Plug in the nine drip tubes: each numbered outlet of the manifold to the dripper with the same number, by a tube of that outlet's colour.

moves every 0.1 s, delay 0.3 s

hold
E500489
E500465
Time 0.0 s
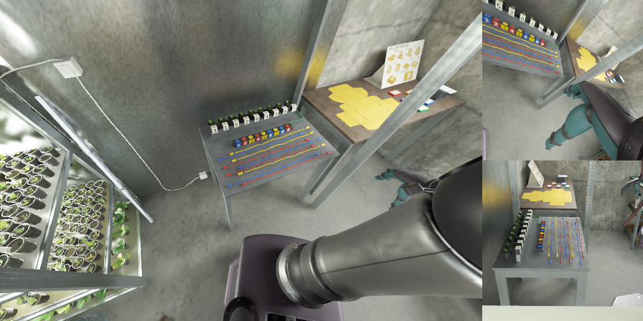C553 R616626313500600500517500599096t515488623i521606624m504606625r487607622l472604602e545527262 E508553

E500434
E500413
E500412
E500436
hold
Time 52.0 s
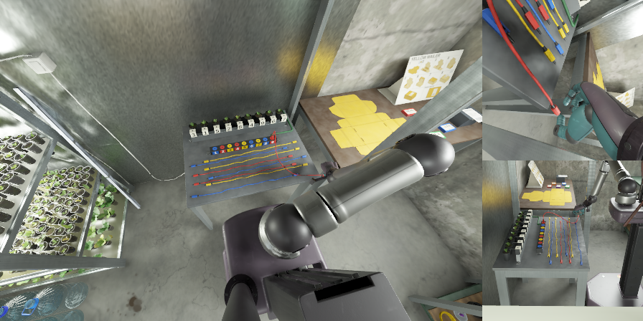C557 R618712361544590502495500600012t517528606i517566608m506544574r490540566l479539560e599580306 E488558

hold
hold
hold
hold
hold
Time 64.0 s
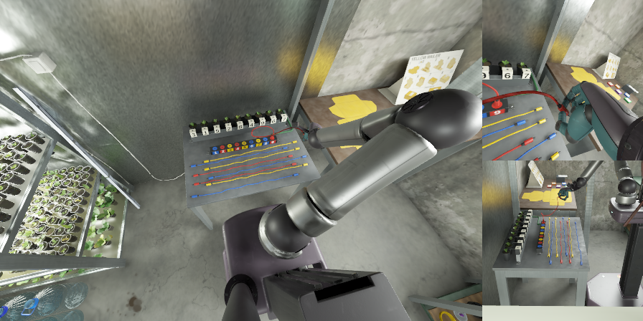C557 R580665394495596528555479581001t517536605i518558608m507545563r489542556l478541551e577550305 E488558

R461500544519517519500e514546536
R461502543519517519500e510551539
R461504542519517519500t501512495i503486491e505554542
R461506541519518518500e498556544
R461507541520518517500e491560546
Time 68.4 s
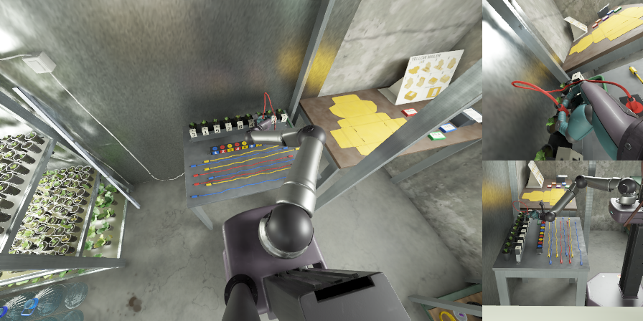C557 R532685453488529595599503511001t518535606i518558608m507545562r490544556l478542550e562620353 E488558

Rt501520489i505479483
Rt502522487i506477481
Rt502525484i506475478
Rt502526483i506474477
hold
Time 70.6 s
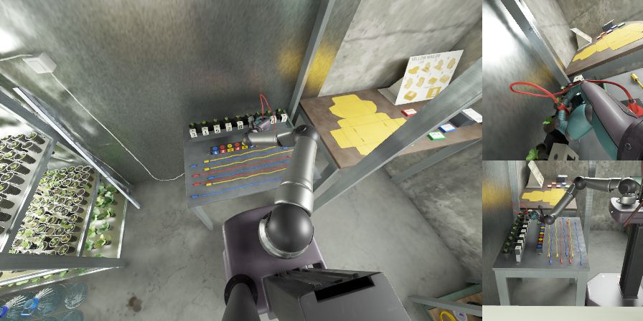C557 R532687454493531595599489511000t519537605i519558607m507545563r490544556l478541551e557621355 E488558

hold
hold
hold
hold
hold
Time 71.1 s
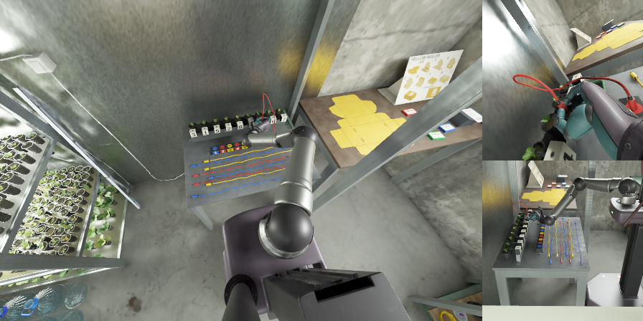C557 R531689454493532595599489511000t523539604i518559608m507545563r490544556l478541551e556623356 E488558

hold
hold
R499504498t499517489i504479487
R501499500t499505497i501493497e505500498
R501498500t500499500i500501500
R501497499t500497501i499503500
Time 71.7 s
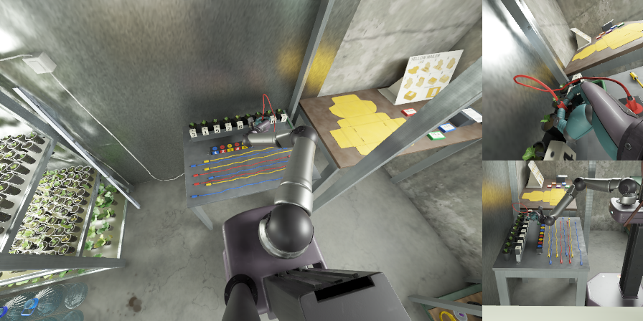C557 R531689454493532595599489511000t523539604i518559608m507545563r490544556l478541551e556623356 E488558

R501490490t500495501i499504500m500500501
R500480480t497492502i499505500m500501504r500500503l500499501
R496466469500498500500t496492501i500505499m500500506r500499504l501498505
R489455464499496500500t496495501i500502499m500500506r500497507l500499504
R479450462496492500500m500499505r500498504l501499506
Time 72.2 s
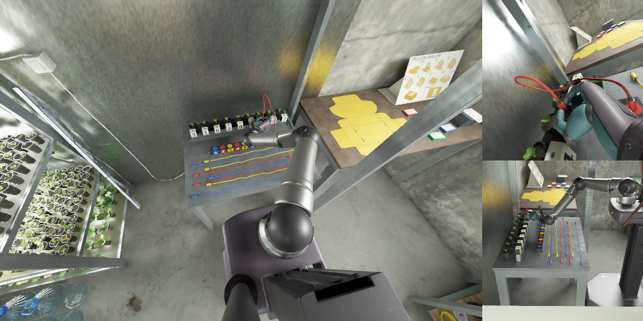C557 R532689453492533594599490512003t523535605i518563608m507545563r490544556l478541551e558622354 E488558

R468450463494488499500i500499500m500499505e517453489
R459455463491483499500r500500502l501499504e513452488
R453461463489479498500t499500500l500500502e510454487
R448469462488476497500m500500501r500500502e505457488
R446476461488475496500e504460488
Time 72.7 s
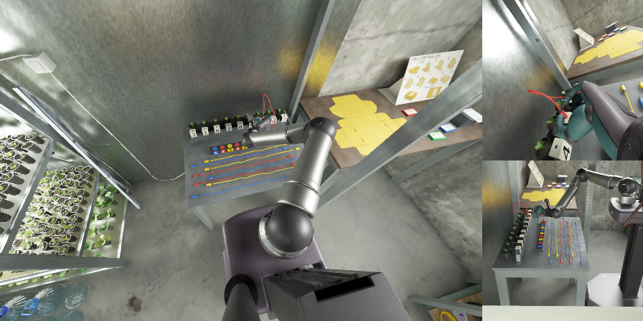C557 R526673440486536592598490519012t518528606i518566607m507544572r490541562l479539557e566607351 E488558

R444482461488474495500r500499501e499464490
R443485461488474494500r500499501e494467492
R442489461488474493500e490469494
R441492460489474492500e486472496
R441496460490474491500e481475499
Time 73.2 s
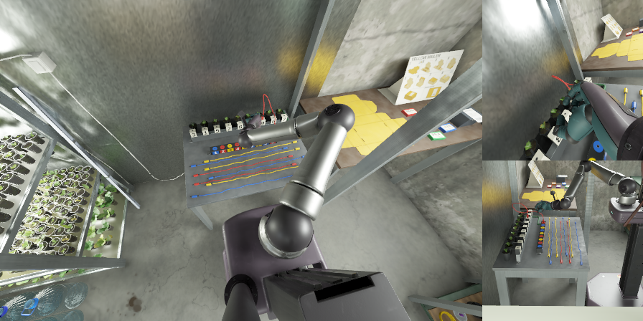C557 R507662427463549579589492546012t517528606i518566607m507544574r490541565l478539559e568589346 E488558

R441499460490473491500e479477500
R441501461491473490500e475479502
R441504461491473490500e471481503
R441507461492474489500e467486506
R441511462493474488500
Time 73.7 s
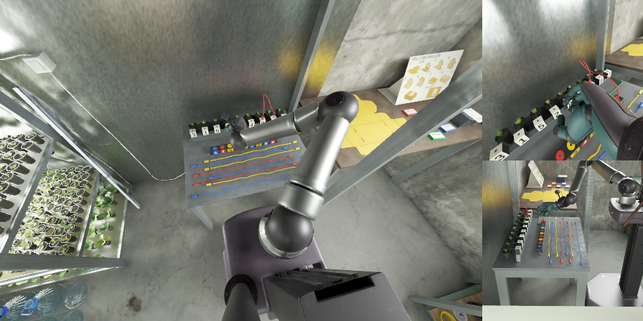C557 R483659411445564554566494575012t517528606i518566607m507544574r490540566l478539559e563578345 E488558

R441516462494474488500
R442521463495473488500
R445527464496473487500e454504512
R448534466497473487500e454512514
R453543470498475487500
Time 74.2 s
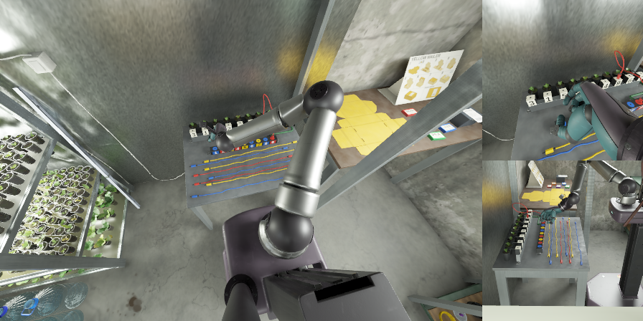C557 R456663394442579521531497595012t517528606i518566607m507544574r490540566l478539559e549572348 E488558

R458550473499476488500
R465557477500480490500
R472560481501484492500
R481555487501490495500e473545514
R489547491501494497500
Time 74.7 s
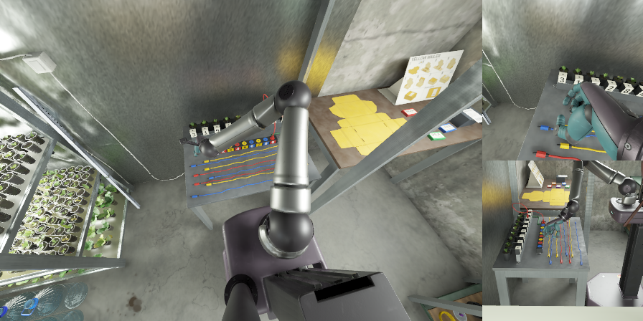C557 R435678381454589498494499600012t517528606i518566607m507544574r490540566l478539559e531577354 E488558

R495534495
R498523497
R499514498
R500508499
R501505500
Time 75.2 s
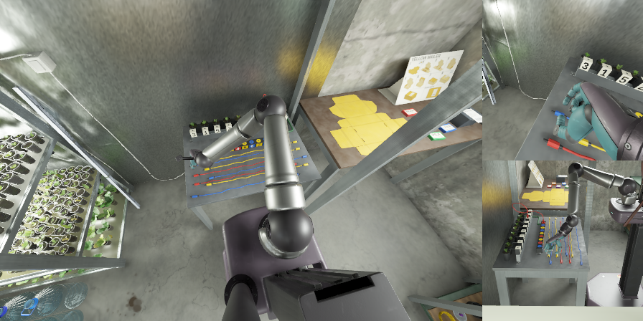C557 R427699375462592492479500598012t517528606i518566607m507544574r490540566l478539559e520592359 E488558

R501503500
hold
hold
hold
hold
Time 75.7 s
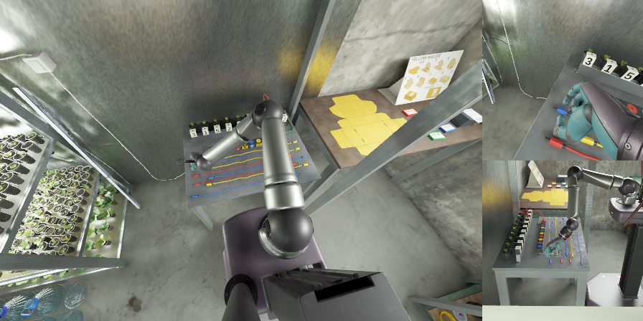C557 R427703375462592492479500598012t517528606i518566607m507544574r490540566l478539559e519597360 E488558

hold
hold
hold
R502499499
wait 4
R501506506
R502512512499501500500
R502519513
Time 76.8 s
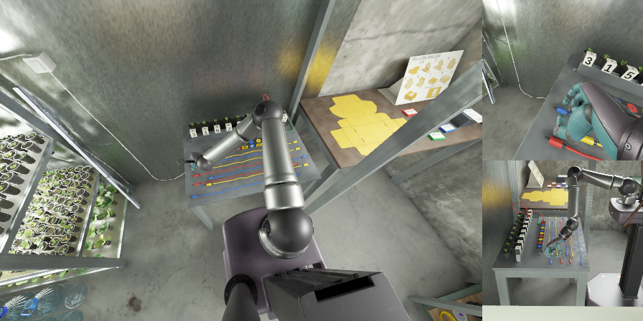C557 R427704375462592492479500598012t517528606i518566607m507544574r490540566l478539559e519597360 E488558

R502521510
R502520505
R501516502e499519502
R501513501
R501510500
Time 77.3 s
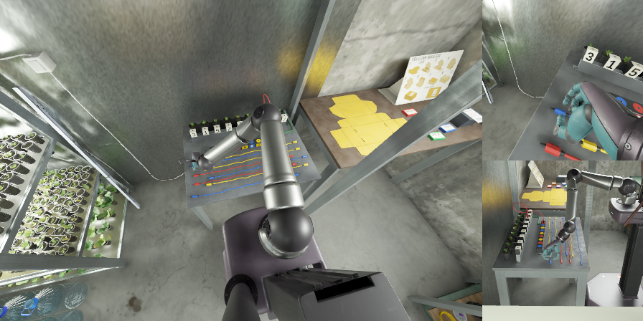C557 R427709378462592491480501598012t517528606i518566607m507544574r490540566l478539559e519600360 E488558

hold
hold
Rt500500501
Ri500500501
hold
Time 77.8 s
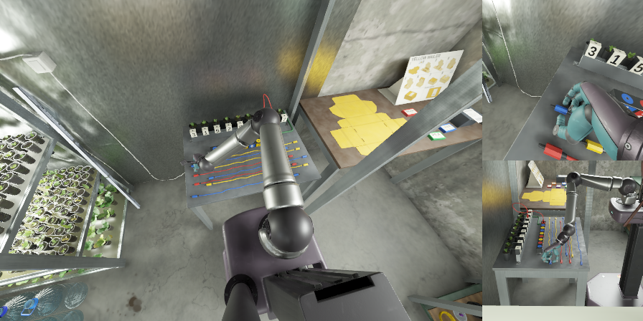C557 R427714379462592492480500598012t518528606i518566607m507544574r490540566l479539559e518606361 E488558

Rl501500501
Rt500505501i500495501
R501501499i500495500
Ri500495500
Rt499502500i500495500
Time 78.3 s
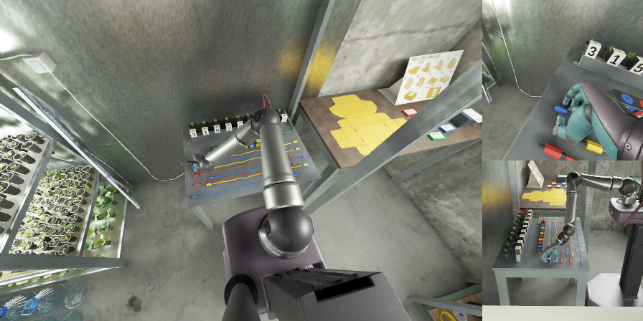C557 R427714380462592492480500598012t518528606i518566608m507544574r490540566l479539560e518606361 E488558

Ri500495500
Rt499498500i500495500
Rt499500499i500499499l500500499
Rt500504498i501497498m500500498r500500498l500500498
R501500498t500508496i501494496m500500497r500500497l500500497
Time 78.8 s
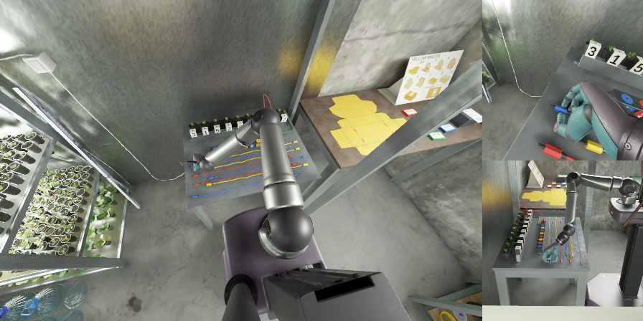C557 R427714380462592492480500598004t518532606i518558608m507544574r490540566l479539560e518605361 E488558

R501497499t500508497i501493497m500500497r500500497
R501493499t500508497i501492497m500500497r500500497l501500497
R501490499t501505498i501494498m500500497r500500497
R501489499t501503499i501497499m500500497l501501498
R501491499m500500497r500500497l500500498
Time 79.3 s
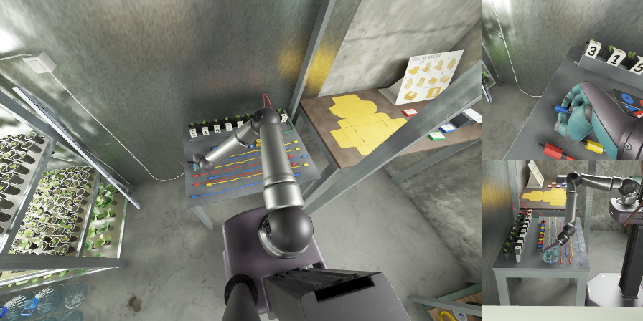C557 R427714379462592492480500598001t518534605i519557607m507544571r490540563l479539557e519606361 E488558

R501494499m500500497l500500498
Ri500496498m500500497r500501498l500500498
hold
hold
Rm500501499r500501499l500501499
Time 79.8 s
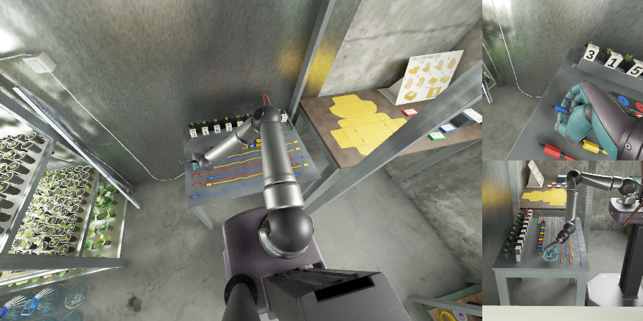C557 R427711379462592492480500598002t518534606i519558608m507544567r490540559l479540554e519603361 E488558

R502497500t500504498i501495497
R505488498t501508496i502491495r499501499
R509476496501502499500t501512493i503487492l500501500
R515459494502507497500r500501499l500501499e504462493
R519448493503514494500t501513494i503487493m500500499r500501499e498449488
R521443495504520491500e489444483
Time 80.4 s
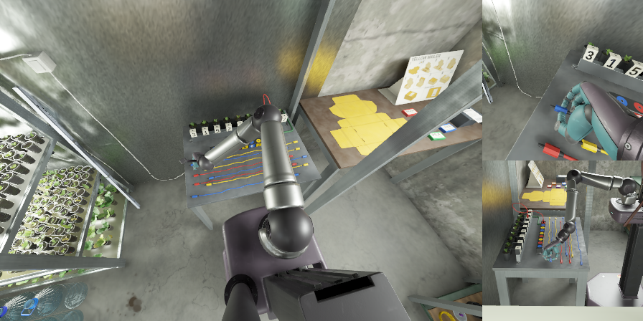C557 R428710379462592492480501598002t518534606i519557608m507545564r490542557l478541552e519602361 E488558

R522444496504525487500t501516492i503484491e481445480
R522448499504527484500t502519489i504482488
R523452502503527482500t503522486i505480485
R525455506502527481500t503524484i505478483
R528458509500526480500t504526481i506476480
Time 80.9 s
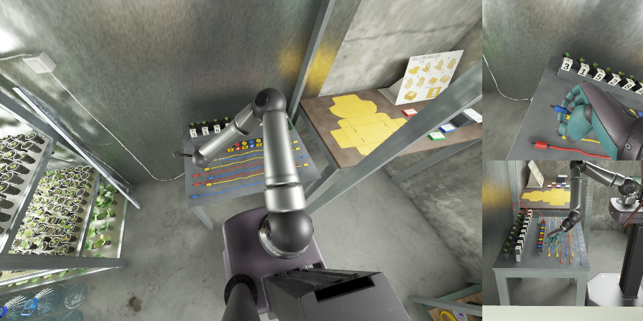C557 R435689378471596504502497600001t518534606i519556608m507545563r490543556l478542551e518583356 E488558

R534460514498524478500t503527481i506475479
R540462521497521475500t503527481
R547466528495515474500r500501499e501492495
R552472534493510473500
R557480538491505473500
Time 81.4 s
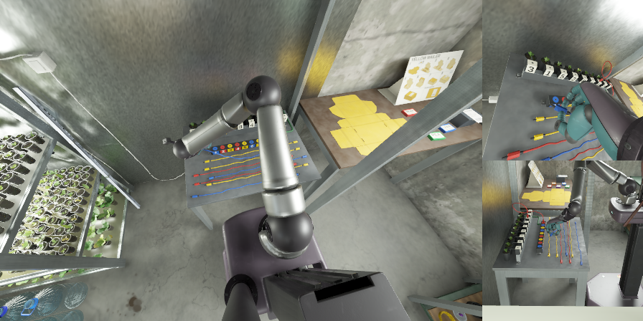C557 R447672382500599510535491593000t519535606i519557608m507545563r490543556l478542551e510569349 E488558

R559487541489504474500
R559494542489503474500
R560499542489502474500
R560504541489501474500
R561508540489499475500
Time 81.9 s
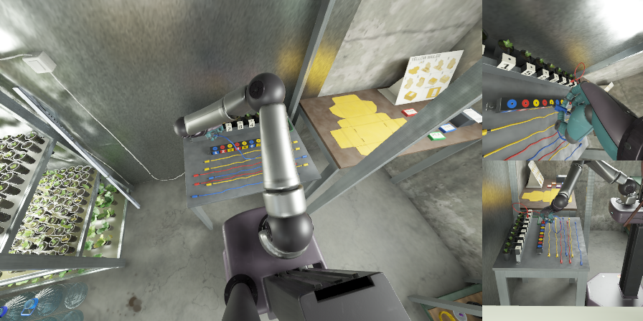C557 R468663393533595499542487590000t519536606i519557608m507545563r490543556l478542551e512567347 E488558

R559512537489493475500
R558514533489487476500
R554517528490481478500
R551518523491478479500
R549521518493475480500
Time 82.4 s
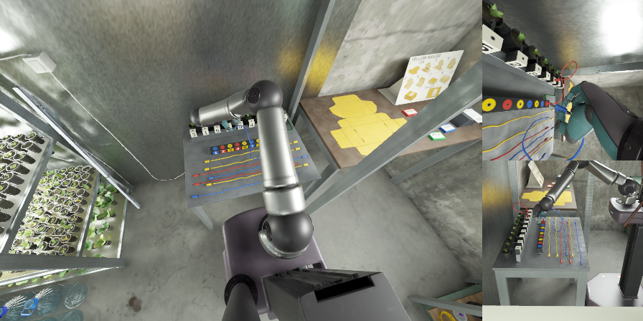C557 R495665410566574484536488593000t519536606i519557608m507545563r490543556l478542551e513574351 E488558

R548523514494475480500e514507505
R549527511495474480500
R550531509497474482500
R551537506498475484500t503523485i506477482m500500499l500500499
R550542504499479488500t502519488i505480485m500501498r500501499l500501499
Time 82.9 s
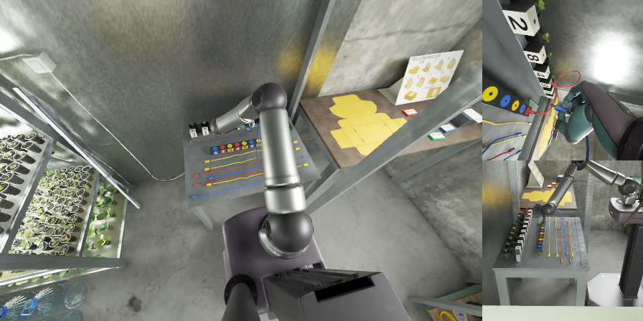C557 R516672419587550500503494600000t519536606i519557608m507545563r490543556l478542551e517578354 E488558

R541541501499485492500t501515492i504484489
R531536500t501512494i503487491
R519527499500496498500e508522507
R511520499m500499501r500499500
R505513499l501499501
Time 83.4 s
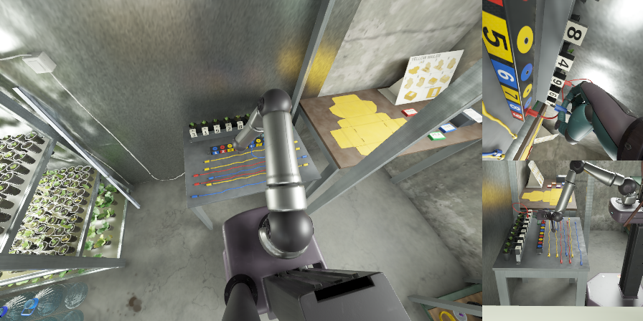C557 R535686422591533525474500596001t519535606i519556608m507546561r490544555l478543550e522584357 E488558

R502508499
R501505499
R501503499
R501502499
hold
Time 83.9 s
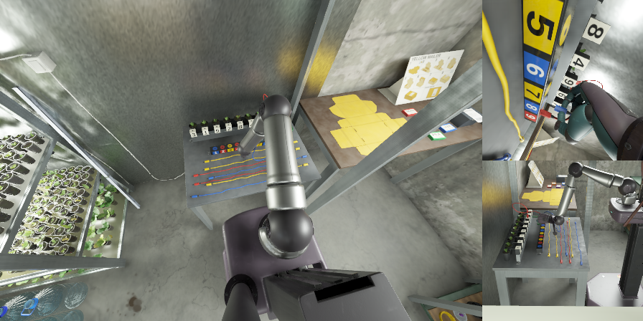C557 R539694422591532527471500596001t519534606i519556608m507545562r490543555l478542551e524591359 E488558

hold
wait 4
R500501499499500501500
R499503498499500502500
R499504498499500503500
R500504498
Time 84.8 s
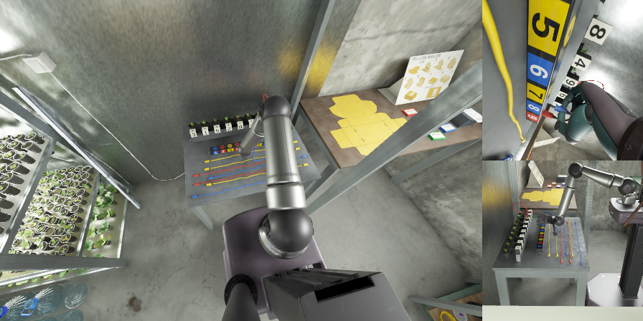C557 R539694422591532527471500596001t519534606i519556608m507545562r490543555l478542551e524592359 E488558

R500504498
R500505499500500501500
R500505499
R501505499
R501505498
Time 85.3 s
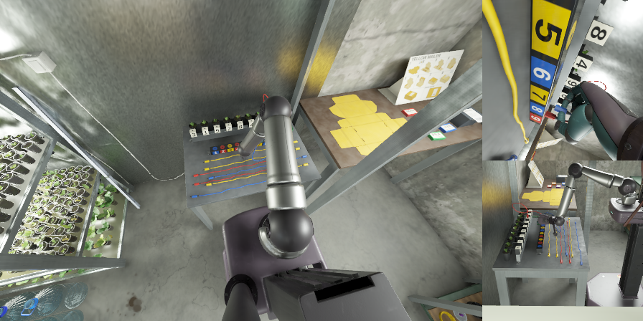C557 R538696422590535527471500596001t519534606i519556608m507545562r490543555l478542551e524592359 E488558

R501506498t501514493i503485490r499500500
R501507498t502517491i504483488
R501507498t502520489i504480486
R501507497t503522486i505478483
Rt504525484i506476481
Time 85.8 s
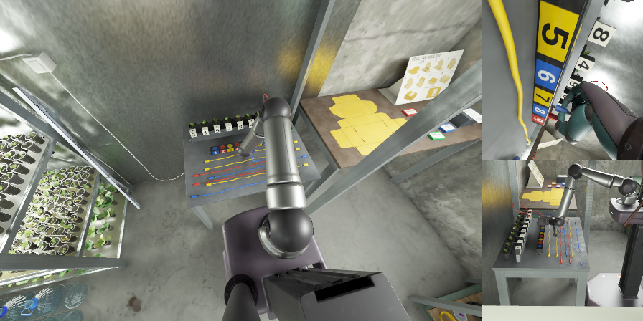C557 R538698422590535527471500596001t518535606i519557608m507545562r490543555l478542551e524594360 E488558

Rt505527482i507474478
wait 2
R502505497502500502500
R502505496504500504500
R502508495504500505500
R502510495
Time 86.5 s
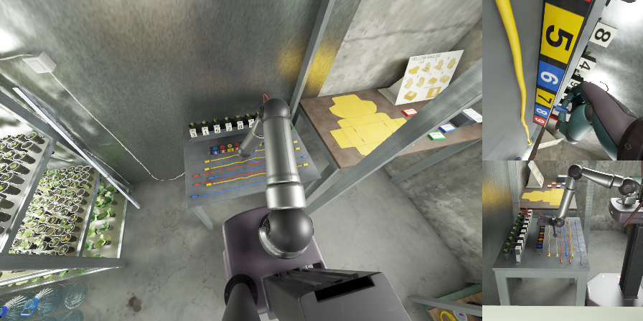C557 R538699422590535527471500596000t517536606i518557608m507545562r489543556l478542551e524595360 E488558

R502513495
R501515494t505526481i507474479
R501517494
R501518493
hold
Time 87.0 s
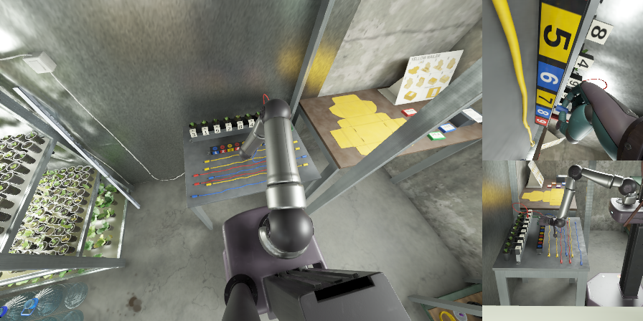C557 R539699422588538529472493596000t517536606i518557608m507545562r489543556l478542551e525596360 E488558

R502512494499500499500
hold
hold
hold
R501504498t506519488i505477485
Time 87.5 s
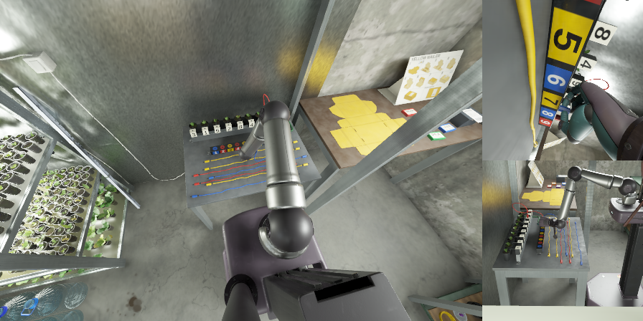C557 R539702422588538529472493596000t514538604i518559608m507545562r489543556l478542551e525598361 E488558

R500499501t502507496i502491496
R500498501t500499500i500501500
R499497500t500497500i500503500
R491493496t500496500i499505500e498495499
R479487492500499500500t502492501i499507499m500499505r500498504l500498504e493491498
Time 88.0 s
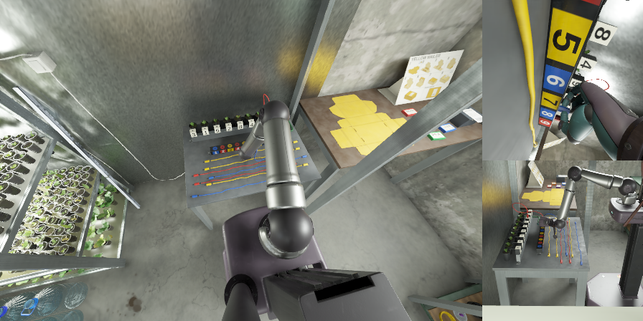C557 R539701422588538528472494596000t513537605i518559608m507545562r489543556l478542551e524597360 E488558

R464479486502498502500t503492502i499505500m500498507r500499504l500499503e488484496
R454471481503497505500t503496501i500502499m500498508r500498507l501498506e486477494
R452461478505494510500i500499500m499500506r500500504l501499504
R459451478506491514500t501501500i500499500m499501505r500500504l500500503
R481443481506488518500r500500502l500500502
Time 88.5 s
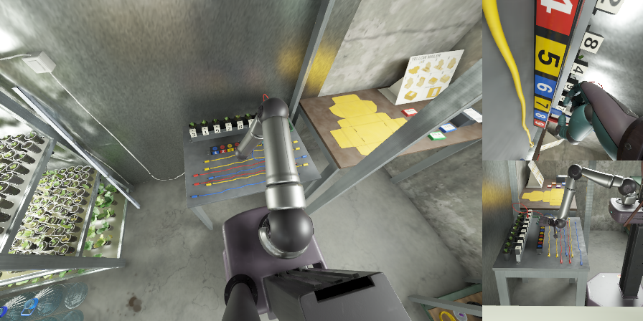C557 R533698420588538529471494596011t515529606i517566608m507544566r490542559l478540554e523594359 E488558

R507440485505486519500m500500502r500500502
R535447489501485518500t501500500e557434464
R555458492497484516500r500500501l501500501e567441458
R568473494493484514500r500499501e571453456
R573484495490484513500e572464454
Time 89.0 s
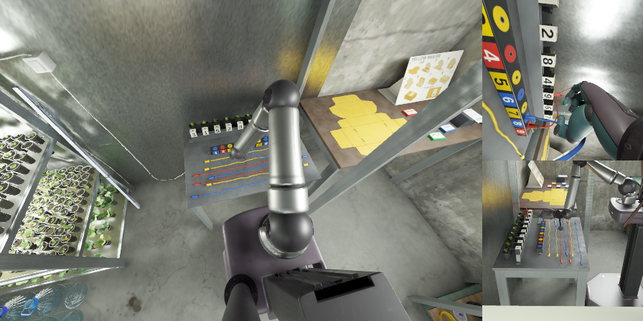C557 R520680413575550543462480590011t517528606i517566608m506544573r490541564l478539558e525575353 E488558

R575497495486485511500r500499501e570477456
R574507495482485508500e568489458
R570520496479486505500
R565531496478487502500t499499501
R554540497480489500500
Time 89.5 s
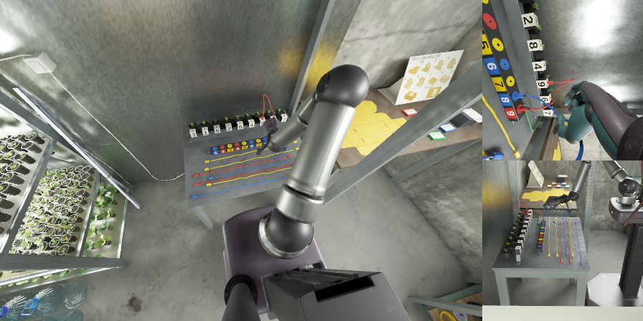C557 R545670411550570551446479581011t518529606i517566608m506543574r490540566l479539559e551556335 E488558

R542544497485492499500
R527540498490495499500
R515532498t500500499
R507521499
R503513499
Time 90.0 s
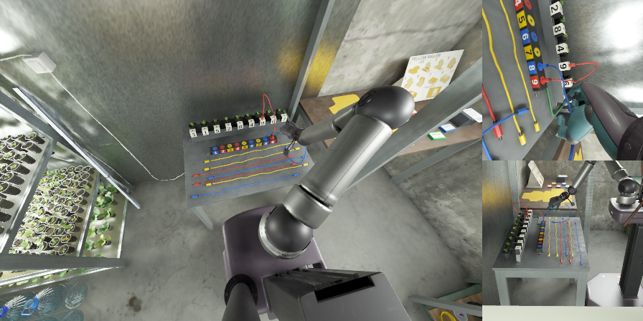C557 R567684409541583538434498575012t517528607i517566608m506543574r490540566l479539559e574562326 E488558

R501508499
R500505499
Rm500500501
hold
hold
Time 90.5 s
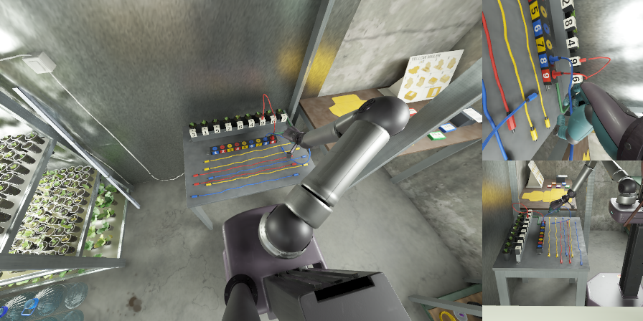C557 R570692409541584536433500574011t517528606i517566608m506543574r490540566l479539559e579570327 E488558

hold
Rm500501500
hold
hold
hold
